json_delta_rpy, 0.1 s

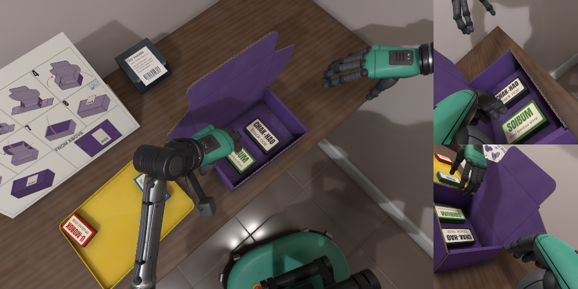R 559 -206 922, 14 23 -96, 49 83 27, 96, tips 15 -13 123, 21 106 124, 4 107 126, -12 107 122, -28 102 104. L 516 135 877, 1 0 -100, -30 95 0, 84, tips 15 3 125, 21 -96 126, 4 -96 125, -13 -96 122, -27 -96 107. Base. Camera 375 174 1449, 30 -7 -95, -34 -94 -3

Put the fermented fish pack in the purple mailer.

{"left": {"position": {"x": -2.4, "y": 22.5, "z": -1.3}}}
